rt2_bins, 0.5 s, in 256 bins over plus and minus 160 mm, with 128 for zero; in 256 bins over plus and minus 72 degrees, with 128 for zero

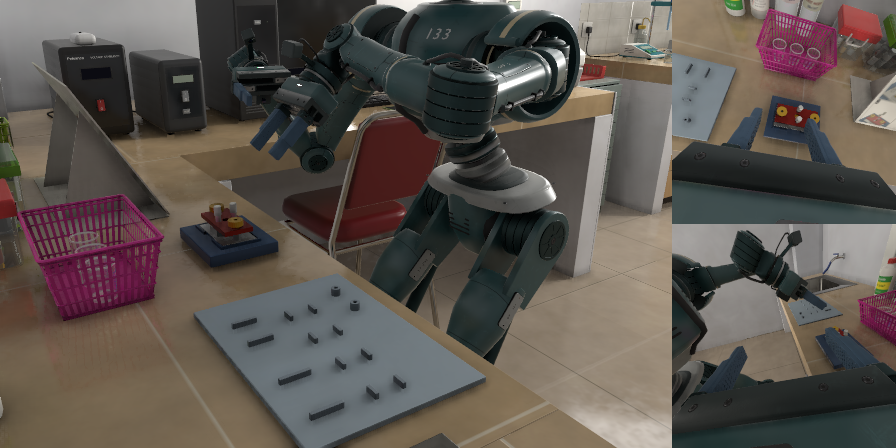R 338 -153 216, 12 97 -20, 99 -12 3, 110. L 462 53 178, 72 -1 -69, -1 -100 0, 60. Base. Camera 890 946 421, -49 -79 -36, -85 53 -1

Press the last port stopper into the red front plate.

0 128 128 128 128 128 128 0 126 130 130 128 128 128 117 128 128 128
